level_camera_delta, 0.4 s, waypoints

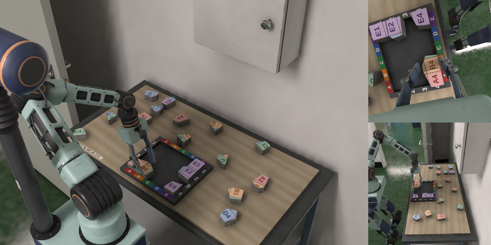R -187 1199 1169, 20 96 -17, -63 0 -77, 62. Base. Camera 2094, -2 65 76, 100 3 0

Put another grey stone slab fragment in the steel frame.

R489486596501451499506
